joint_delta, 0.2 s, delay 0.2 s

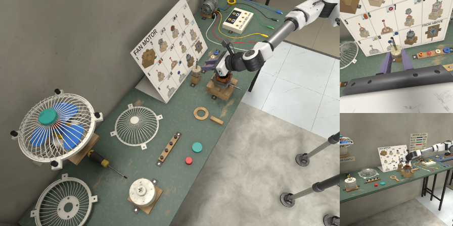R joints 39 97 -103 112 -146 67 92, 865 123 142, 82 0 -57, 0 -100 0, 26. Torso joints 640. Base. Camera 595 762 913, 31 -39 -87, -84 -53 -6

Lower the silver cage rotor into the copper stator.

R487488483477464488516500 T502
